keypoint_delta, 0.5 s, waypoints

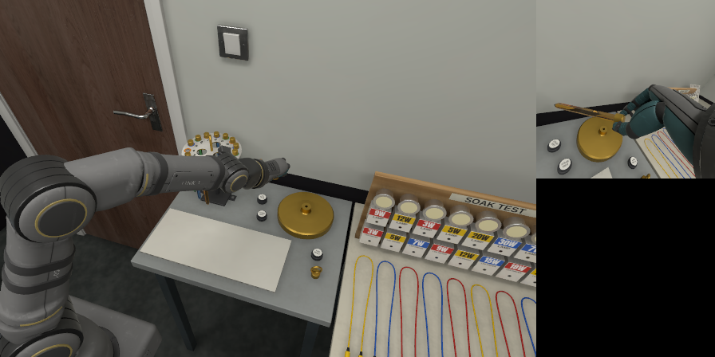R 26 582 617, 3 88 48, 91 -22 34, 3, tips 13 27 105, 13 51 105, 5 34 54. Base. Camera 847, 1 69 72, 100 -1 0

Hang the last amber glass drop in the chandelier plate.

R387365621527517451506516463t501514496i502486495m500500500 B500500500
